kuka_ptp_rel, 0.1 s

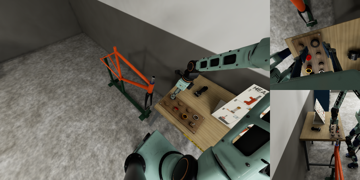R joints -6 37 28 110 -26 40 -39, 436 222 75, 0 0 -100, 100 -1 0, 63. Torso joints 392. Base. Camera -33 185 684, 36 39 -85, 73 -68 0

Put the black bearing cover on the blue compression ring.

PTP_REL {A1 -0.33, A2 0.77, A3 -0.49, A4 -0.05, A5 -0.46, A6 -0.69, A7 0.28}
